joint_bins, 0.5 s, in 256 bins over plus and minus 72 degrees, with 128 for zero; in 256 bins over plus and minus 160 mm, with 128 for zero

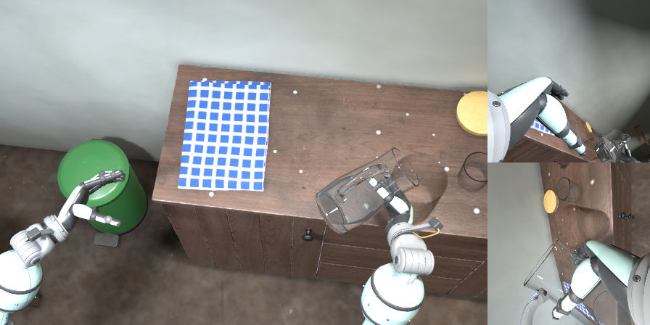R joints 48 30 18 97 46 -96 125, 652 -421 1052, 79 61 3, 34 -40 -86, 96, tips 13 -13 122, 20 107 124, 3 102 126, -13 105 122. L joints 32 42 -5 126 69 -52 89, 534 159 1072, 18 -98 -5, -98 -18 4, 96, tips 15 12 123, 21 -106 124, 4 -106 125, -13 -107 122. Torso joints 259. Camera 86 -266 2473, 37 10 -92, 14 -99 -5

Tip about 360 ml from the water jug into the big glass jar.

133 124 132 122 129 123 144 233 128 128 128 128 128 128 128 128 128 128 128 128 128 128 128 128 128 128 128 255 128 128 128 128 128 128 128 128 128 128 128 128 128
